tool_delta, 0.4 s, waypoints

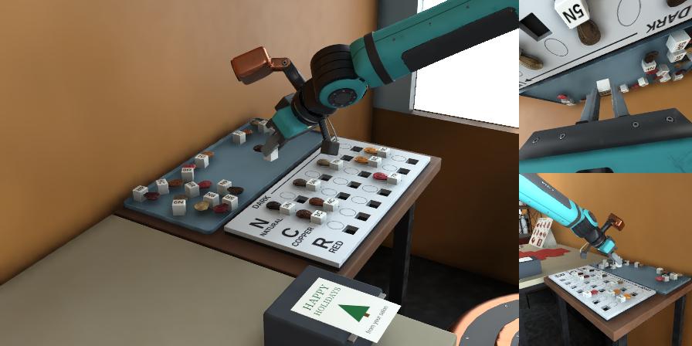R 10 515 1094, -49 76 43, -68 -2 -74, 21. Base. Camera 589, -1 46 89, 100 3 0

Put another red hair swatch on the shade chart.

R626548395492502488490
